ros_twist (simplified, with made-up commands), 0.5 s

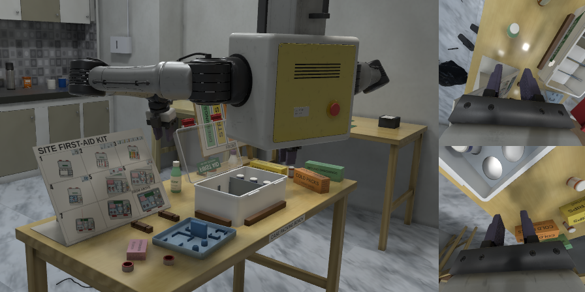R 334 -311 150, 0 0 -100, 99 -12 0, 32. L 543 95 239, 16 -25 -95, -85 -53 0, 36. Base. Camera -896 827 588, 81 -54 -23, -55 -83 3

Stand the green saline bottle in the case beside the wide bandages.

right_twist: {linear: {x: 0.057, y: -0.182, z: 0.046}, angular: {x: -0.01, y: 0.01, z: -0.64}}
right_gripper: {position: 0.032}
left_twist: {linear: {x: 0.068, y: -0.107, z: -0.134}, angular: {x: 0.07, y: 0.03, z: 0.03}}
left_gripper: {position: 0.045}
cmd_vel: {linear: {x: 0.000, y: 0.000}, angular: {z: 0.000}}
